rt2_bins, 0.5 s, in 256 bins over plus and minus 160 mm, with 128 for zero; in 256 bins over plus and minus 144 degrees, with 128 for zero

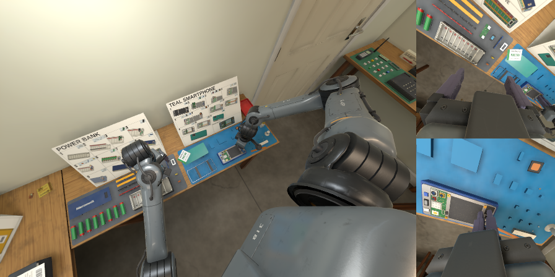R 251 -429 45, 0 0 -100, 9 -100 0, 8. L 462 -30 241, 0 0 -100, 0 -100 0, 94. Base. Head -52 66. Camera 197 -47 902, 25 -32 -91, -79 -62 0

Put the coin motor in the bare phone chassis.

0 128 128 123 128 128 128 236 128 128 128 128 128 128 0 128 128 128 128 128
